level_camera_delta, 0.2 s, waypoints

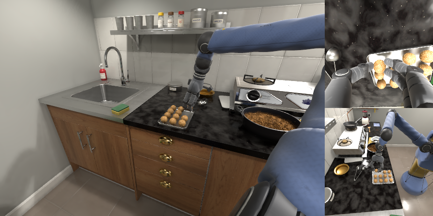R 163 359 764, -14 98 15, -60 4 -80, 26, tips 0 -25 176, 15 23 178, -15 25 178. Base. Head -43 26. Camera 422, 0 44 90, 100 0 0

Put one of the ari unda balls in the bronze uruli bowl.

R494478527500480500485t500507498i500495499m500493498 B500500500 E501501
